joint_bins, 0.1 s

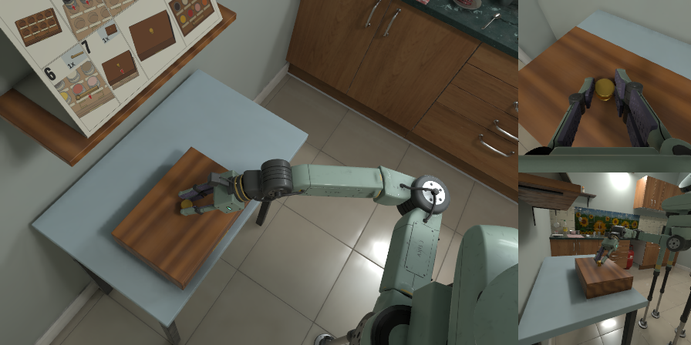R joints 100 91 -83 122 -88 42 4, 725 -186 862, 75 28 -60, 34 -94 -1, 29. Torso joints 543. Base. Camera 535 190 1775, 5 -50 -86, -94 -32 13

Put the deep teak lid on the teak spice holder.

128 128 128 128 128 128 128 90 128 128 128 128
